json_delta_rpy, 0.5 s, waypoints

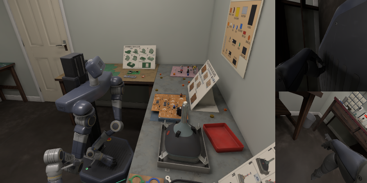R 201 -601 633, 0 0 -100, 50 -86 0, 96, tips 15 -12 123, 21 106 124, 4 106 125, -13 107 122, -28 104 102. L 133 -64 266, 29 65 -70, -91 41 0, 0, tips 15 -37 124, 16 -59 125, 7 -44 67, -10 -40 59, -21 -39 54. Base. Camera 734 -856 1443, -36 81 -46, 93 37 -6

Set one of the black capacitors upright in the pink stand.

{"right": {"position": {"x": 0.0, "y": 0.0, "z": 0.1}, "rotation": {"roll": -0.1, "pitch": 0.0, "yaw": 0.0}}, "left": {"position": {"x": 0.3, "y": 0.0, "z": 26.0}, "thumb": {"thumb_x": 1.0, "thumb_y": -8.7, "thumb_z": -2.6}, "index": {"index_x": 1.0, "index_y": 8.7, "index_z": -2.9}, "middle": {"middle_x": 0.0, "middle_y": -0.1, "middle_z": -4.4}, "ring": {"ring_x": -0.5, "ring_y": -1.4, "ring_z": -2.9}, "little": {"little_x": 0.0, "little_y": -1.0, "little_z": -1.7}}, "base": {"forward": 0.2, "left": 0.2, "turn_left": 0.0}}
